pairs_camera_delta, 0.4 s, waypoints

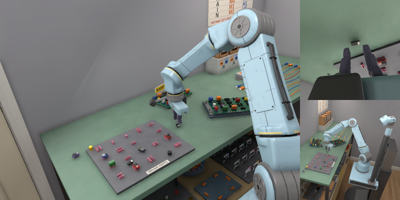R 109 71 988, 9 88 48, 33 42 -84, 27. Base. Camera 577, -8 -88 -47

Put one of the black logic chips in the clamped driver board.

position x=+2 y=+19 z=+8 rotation rx=-0.1 ry=-0.6 rz=+0.0 grip=+1 | base forward=+0 left=+0 turn_left=+0.0
